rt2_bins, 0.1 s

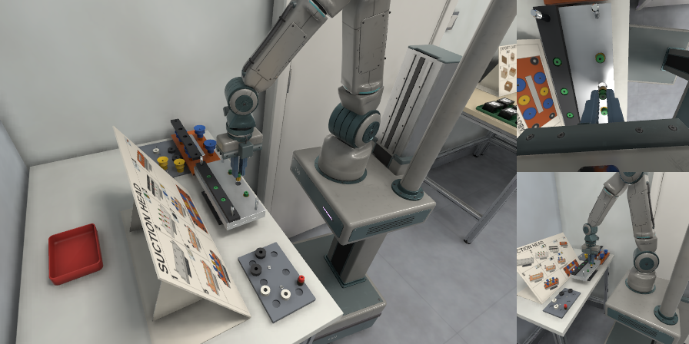R 396 -10 109, 0 0 -100, -99 -17 0, 11. Base. Camera 586 590 621, -30 -72 -63, -94 33 7

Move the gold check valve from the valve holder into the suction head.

0 129 128 124 128 128 128 255 128 128 128
